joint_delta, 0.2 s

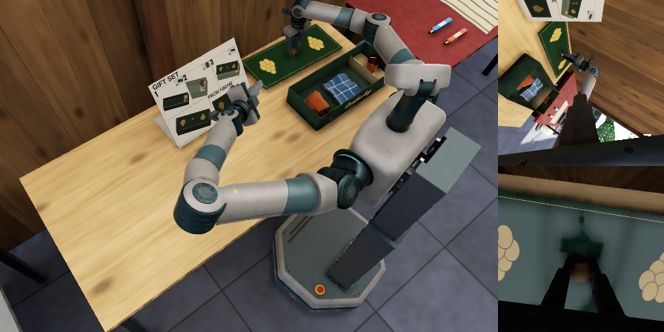R joints 73 43 -80 61 80 -83 29, 722 -441 31, 0 0 -100, -20 -98 0, 31. L joints 140 58 -141 136 -149 -5 -163, 503 91 402, 33 -88 -33, 65 -4 76, 0. Torso joints 716. Base. Camera -52 804 1435, 31 -39 -87, -74 -68 4

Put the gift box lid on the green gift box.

R533515510530507457513469 L501501500501500500500500 B500500500
